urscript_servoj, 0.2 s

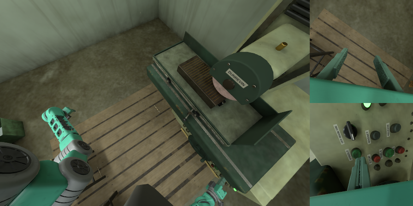R joints 51 -24 14 62 132 -41 -35, 356 -486 709, 91 -33 -26, -24 9 -97, 0. L joints 90 -22 48 50 16 -59 16, -4 737 717, -1 42 -91, 100 1 0, 73. Torso joints 363. Base. Camera 245 34 1560, 29 22 -93, 60 -80 0
servoj([0.8930, -0.4184, 0.2414, 1.0895, 2.3057, -0.7224, -0.6101]) # right
rq_move(255) # right
servoj([1.5773, -0.3870, 0.8374, 0.8697, 0.2733, -1.0333, 0.2830]) # left
rq_move(77) # left
set_torso([0.363])
set_base([0.000, 0.000, 0.0000])

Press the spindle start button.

servoj([0.8906, -0.4137, 0.2435, 1.0875, 2.3012, -0.7175, -0.6065]) # right
set_base([0.000, 0.000, 0.0001])
